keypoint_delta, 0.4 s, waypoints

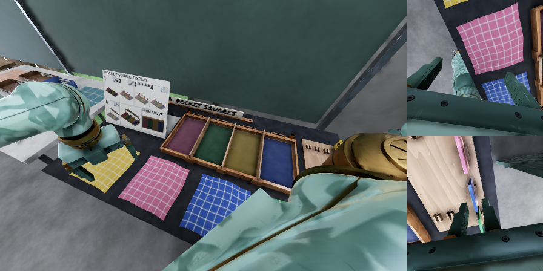R 615 483 256, 0 100 -1, 94 0 -35, 24. L -261 354 201, 0 100 0, 82 0 58, 110. Base. Head -35 48. Camera 1386, 0 74 67, 100 0 0

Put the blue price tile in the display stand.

R498552503 L500500500 B500500500
